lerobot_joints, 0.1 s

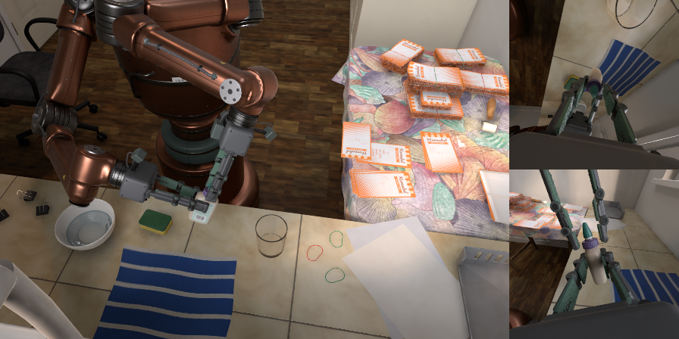R joints 60 17 -37 72 -83 56 -78, 613 223 163, -3 93 -37, 93 16 34, 29. L joints 129 -14 123 110 -76 -93 -146, 595 253 199, 37 -33 -87, 92 25 30, 44. Torso joints 273. Camera 1136 456 925, -64 -12 -76, -17 99 -1
{"right_j1.pos": 60.2, "right_j2.pos": 16.8, "right_j3.pos": -37.4, "right_j4.pos": 72.2, "right_j5.pos": -82.9, "right_j6.pos": 56.3, "right_j7.pos": -78.4, "right_grip.pos": 21, "left_j1.pos": 129.3, "left_j2.pos": -13.7, "left_j3.pos": 122.8, "left_j4.pos": 109.8, "left_j5.pos": -75.7, "left_j6.pos": -92.8, "left_j7.pos": -145.8, "left_grip.pos": 32, "t1.pos": 272.6}

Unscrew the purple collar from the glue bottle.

{"right_j1.pos": 60.1, "right_j2.pos": 16.8, "right_j3.pos": -37.3, "right_j4.pos": 72.2, "right_j5.pos": -82.9, "right_j6.pos": 56.3, "right_j7.pos": -78.5, "right_grip.pos": 17, "left_j1.pos": 129.2, "left_j2.pos": -13.2, "left_j3.pos": 122.9, "left_j4.pos": 109.5, "left_j5.pos": -75.6, "left_j6.pos": -93.3, "left_j7.pos": -146.4, "left_grip.pos": 16, "t1.pos": 272.6}
